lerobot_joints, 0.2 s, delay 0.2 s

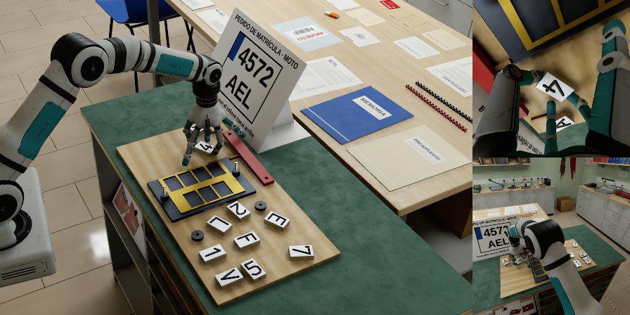R joints -24 43 77 0 59 -86, 647 257 880, 0 0 -100, -33 94 0, 55, tips 0 -35 146, 106 -35 135, 21 32 147, -19 26 145, -106 -34 135. Torso joints 606. Base. Camera 199 -1145 1990, 28 73 -62, 94 -35 1
{"j1.pos": -23.5, "j2.pos": 43.0, "j3.pos": 77.3, "j4.pos": 0.1, "j5.pos": 59.4, "j6.pos": -85.9, "grip.pos": 35, "thumb_x.pos": 0.0, "thumb_y.pos": -35.2, "thumb_z.pos": 145.9, "index_x.pos": 105.8, "index_y.pos": -34.7, "index_z.pos": 135.1, "middle_x.pos": 21.4, "middle_y.pos": 31.6, "middle_z.pos": 146.6, "ring_x.pos": -19.2, "ring_y.pos": 26.3, "ring_z.pos": 144.8, "little_x.pos": -105.7, "little_y.pos": -34.5, "little_z.pos": 135.0, "t1.pos": 605.6, "forward.pos": 0.0, "left.pos": 0.0, "turn_left.pos": 0.0}

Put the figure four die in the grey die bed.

{"j1.pos": -23.5, "j2.pos": 42.2, "j3.pos": 77.0, "j4.pos": 0.1, "j5.pos": 60.6, "j6.pos": -85.9, "grip.pos": 25, "thumb_x.pos": 0.0, "thumb_y.pos": -30.5, "thumb_z.pos": 144.5, "index_x.pos": 97.5, "index_y.pos": -31.5, "index_z.pos": 141.7, "middle_x.pos": 18.3, "middle_y.pos": 24.1, "middle_z.pos": 144.6, "ring_x.pos": -18.5, "ring_y.pos": 25.6, "ring_z.pos": 144.7, "little_x.pos": -95.1, "little_y.pos": -31.2, "little_z.pos": 141.9, "t1.pos": 605.7, "forward.pos": 0.1, "left.pos": 0.1, "turn_left.pos": 0.0}
